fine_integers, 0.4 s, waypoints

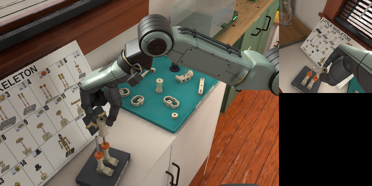R 507 314 193, -4 13 -99, 98 21 -1, 11, tips 20 34 149, 21 74 150, 8 54 75, -13 52 68. Camera 165 718 694, 38 -68 -63, -87 -49 0
50696,31440,19271,-18996,-23552,-1191,1093,1973,3422,14867,2085,7441,15015,850,5410,7536,-1341,5205,6755

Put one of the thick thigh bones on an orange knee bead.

50696,31439,15871,-18880,-23672,-1341,0,2051,4519,14574,2295,6413,14718,846,5411,7526,-1338,5122,6787
